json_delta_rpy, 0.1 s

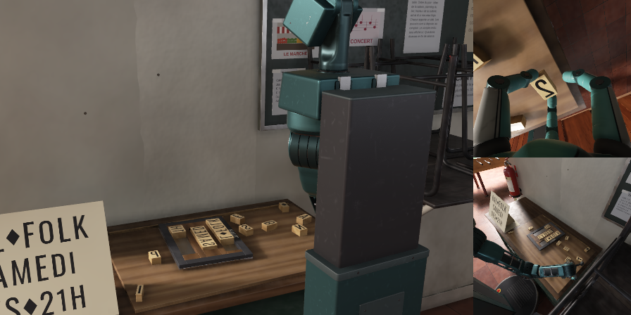R 415 -365 57, 0 -11 -99, -86 -50 5, 49, tips 0 -35 152, 25 15 151, -30 17 153. Base. Camera -847 669 765, 86 -43 -28, -45 -89 1

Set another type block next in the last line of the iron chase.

{"arm": {"position": {"x": 8.6, "y": 4.8, "z": 7.4}, "rotation": {"roll": -1.0, "pitch": -0.2, "yaw": 2.6}, "grip": 0.24}}
